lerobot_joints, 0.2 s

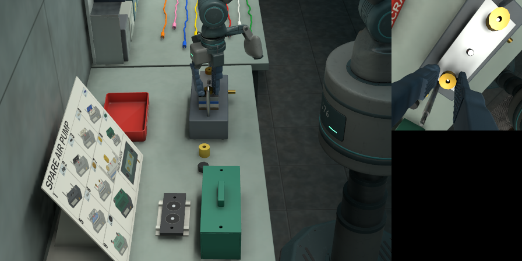R joints 13 29 119 0 32 -105, 483 -110 131, 0 0 -100, -100 -3 0, 29. Torso joints 264. Camera 965 1348 1146, -22 -77 -60, -95 30 -2
{"j1.pos": 13.5, "j2.pos": 28.7, "j3.pos": 119.1, "j4.pos": -0.4, "j5.pos": 32.0, "j6.pos": -104.9, "grip.pos": 32, "t1.pos": 263.6}

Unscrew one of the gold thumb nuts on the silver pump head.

{"j1.pos": 12.5, "j2.pos": 28.7, "j3.pos": 118.9, "j4.pos": -0.3, "j5.pos": 32.4, "j6.pos": -73.6, "grip.pos": 32, "t1.pos": 263.6}
